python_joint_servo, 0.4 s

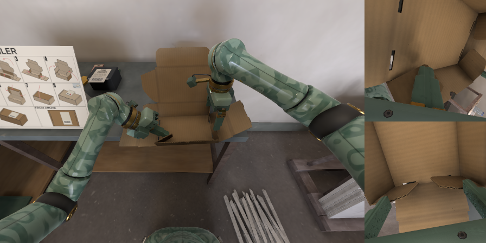R joints 81 25 -64 95 125 -138 21, 518 -112 85, -3 0 -100, 100 9 -3, 109. L joints 34 18 -21 113 102 -114 87, 461 62 41, 5 -70 -71, 7 -71 70, 0. Torso joints 238. Base. Head 0 52. Camera 183 0 466, 62 0 -78, 0 -100 0
right.servo_j([1.406, 0.429, -1.123, 1.660, 2.174, -2.402, 0.363])
right.gripper.move(0.109)
left.servo_j([0.587, 0.321, -0.368, 1.980, 1.778, -1.994, 1.521])
left.gripper.move(0.000)
torso.move(0.238)
base.move(0.000, 0.000, 0.000)
head.move(0.000, 0.901)

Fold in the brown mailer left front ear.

right.servo_j([1.385, 0.427, -1.121, 1.651, 2.155, -2.400, 0.350])
right.gripper.move(0.110)
left.servo_j([0.692, 0.464, -0.376, 1.917, 1.910, -2.096, 1.563])
head.move(-0.001, 0.901)
